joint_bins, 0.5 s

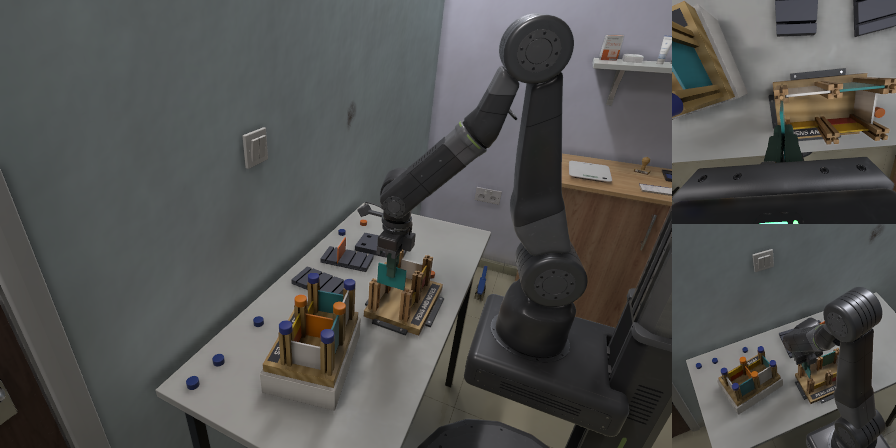R joints -14 23 115 0 42 14, 391 12 155, 0 0 -100, -1 -100 0, 3. Torso joints 463. Base. Camera 121 838 747, 41 -78 -47, -89 -46 1

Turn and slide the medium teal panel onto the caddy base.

128 131 129 128 123 128 9 128 128 128 128
